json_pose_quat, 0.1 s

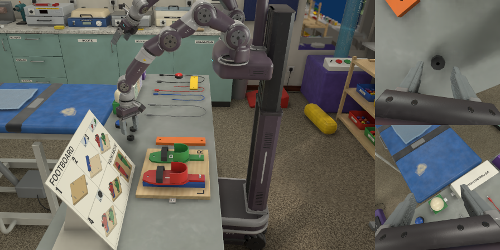R 624 -59 1193, 59 -22 -78, -35 -94 0, 91. L 517 270 861, -1 0 -100, 63 78 -1, 57. Base. Camera 135 1468 1571, 8 -87 -49, -100 -10 0
{"right": {"position": [0.624, -0.059, 1.193], "rotation": [0.060, 0.928, -0.169, 0.327], "gripper": 0.091}, "left": {"position": [0.517, 0.270, 0.861], "rotation": [0.002, -0.333, -0.943, 0.003], "gripper": 0.057}, "base": [0.000, 0.000, 0.000]}

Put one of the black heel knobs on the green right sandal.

{"left": {"position": [0.516, 0.271, 0.833], "rotation": [0.001, -0.333, -0.943, 0.002]}}
